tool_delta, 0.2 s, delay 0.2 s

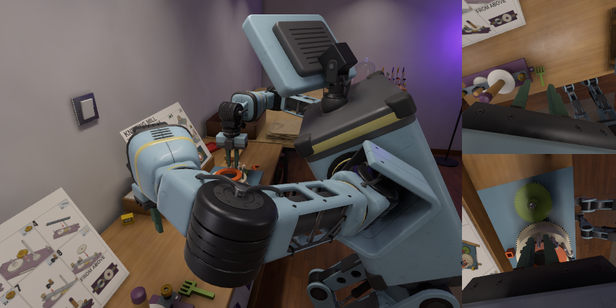R -10 477 963, 0 100 -1, 96 0 -28, 18. L -165 410 526, 1 100 0, 73 -1 68, 34. Base. Camera 620, -1 41 91, 100 4 0

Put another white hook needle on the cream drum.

R505498472500500498500 B500500500
